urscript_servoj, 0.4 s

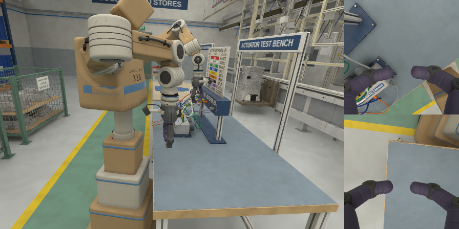R joints 115 61 -111 128 -83 9 49, 298 -363 240, -1 0 -100, -29 96 0, 22, tips 0 -20 130, 0 19 131. L joints 128 2 -129 98 -47 29 -111, 402 100 281, 6 -3 -100, -45 -90 0, 24, tips 0 21 130, 0 -20 130. Torso joints 595. Base. Camera 370 -956 550, -10 94 -32, 99 12 5
servoj([1.9988, 1.0636, -1.9438, 2.2360, -1.4515, 0.1619, 0.8467]) # right
rq_move(210) # right
set_thumb([0.000, -0.020, 0.130]) # right
set_index([0.000, 0.019, 0.131]) # right
servoj([2.2324, 0.0370, -2.2528, 1.7075, -0.8123, 0.4994, -1.9343]) # left
rq_move(206) # left
set_thumb([0.000, 0.021, 0.130]) # left
set_index([0.000, -0.020, 0.130]) # left
set_torso([0.595])
set_base([0.000, 0.000, 0.0000])

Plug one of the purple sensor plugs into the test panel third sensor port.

servoj([1.9994, 1.0559, -1.9417, 2.2403, -1.4517, 0.1638, 0.8586]) # right
servoj([2.2332, 0.0463, -2.2541, 1.7162, -0.8103, 0.4936, -1.9344]) # left
rq_move(207) # left
set_base([-0.001, 0.012, 0.0061])
